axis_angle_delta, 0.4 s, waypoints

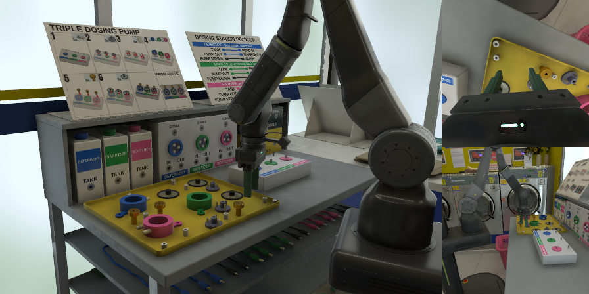R 422 -108 57, 0 1 -100, -7 100 1, 57. Base. Camera 93 826 418, 40 -88 -24, -91 -42 1

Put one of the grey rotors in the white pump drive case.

position: 4.4 4.1 0.7
base: 0.0 0.0 0.0
